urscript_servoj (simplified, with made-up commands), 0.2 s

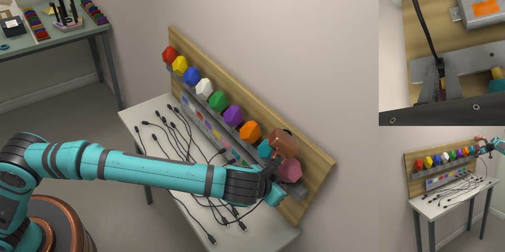R joints 19 26 66 40 52 -56, 1026 -218 1032, 72 29 -63, -37 93 0, 11. Camera 682 -624 1761, 13 68 -72, 98 -18 0
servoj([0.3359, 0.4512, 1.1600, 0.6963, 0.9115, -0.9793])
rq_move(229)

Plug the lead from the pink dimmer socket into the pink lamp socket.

servoj([0.3361, 0.4523, 1.1589, 0.6981, 0.9143, -0.9789])
rq_move(203)
